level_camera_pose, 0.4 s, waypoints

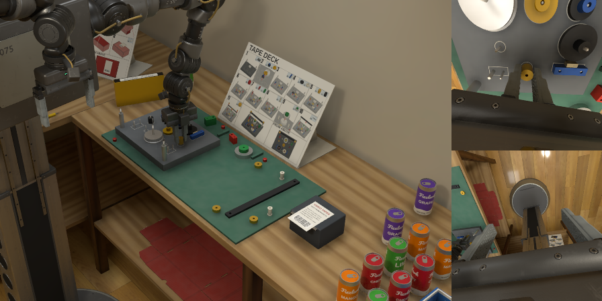R -360 801 1311, 0 100 0, -72 0 -70, 110. L -156 1271 1902, 0 100 0, 87 0 49, 19. Base. Camera 1335, 0 57 82, 100 0 0
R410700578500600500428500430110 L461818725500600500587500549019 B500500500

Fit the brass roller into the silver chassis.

L461819725500600500587500549000
